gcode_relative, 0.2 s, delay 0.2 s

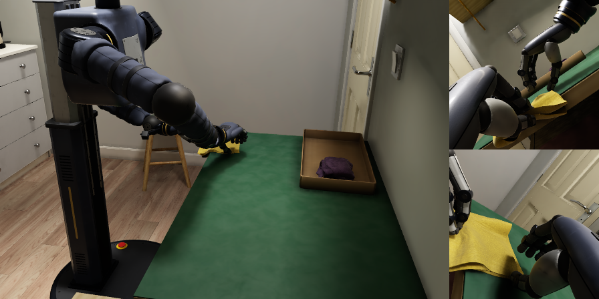R 414 72 826, 18 53 -83, 26 79 56, 28, tips 15 26 124, 21 69 125, 4 69 125, -13 70 121, -27 72 109. L 310 113 812, 79 -18 -59, -57 14 -81, 0, tips 15 -36 126, 20 -50 126, 4 -50 126, -13 -47 122, -28 -49 109. Base. Camera 605 -1211 1360, -15 91 -39, 99 17 1

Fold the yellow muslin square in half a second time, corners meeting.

T1 G91 G1 X0.0 Y0.0 Z0.0 A0.0 B0.0 C0.0 S30.3
T2 G91 G1 X1.3 Y0.4 Z0.2 A0.2 B-0.9 C0.0 S3.7
T2 M100 (thumb) -1.4 12.1 2.5
T2 M100 (index) 0.8 -8.9 0.9
T2 M100 (middle) -0.2 -7.1 0.4
T2 M100 (ring) 0.0 -5.4 -0.1
T2 M100 (little) 0.6 -3.7 -0.1
